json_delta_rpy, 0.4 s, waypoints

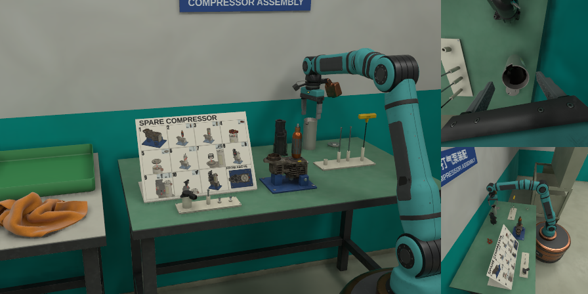R 844 -112 905, 0 0 -100, 100 9 0, 88. Camera -814 1163 1444, 85 -42 -32, -44 -90 0

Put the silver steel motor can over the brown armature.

{"arm": {"position": {"x": 1.9, "y": -2.1, "z": -52.0}}}
